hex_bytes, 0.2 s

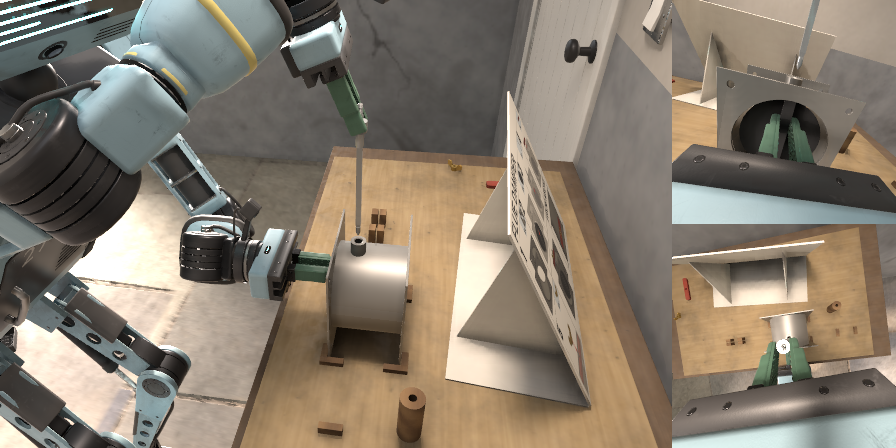R 22 277 595, 38 92 -3, -8 0 -100, 17. L 0 518 599, 99 0 -16, -16 -1 -99, 13. Base. Camera 637, -1 59 81, 100 1 0

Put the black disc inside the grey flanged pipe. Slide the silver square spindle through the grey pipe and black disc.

7FC80080C800800800FE87FD7FA887800800800FFB800800800
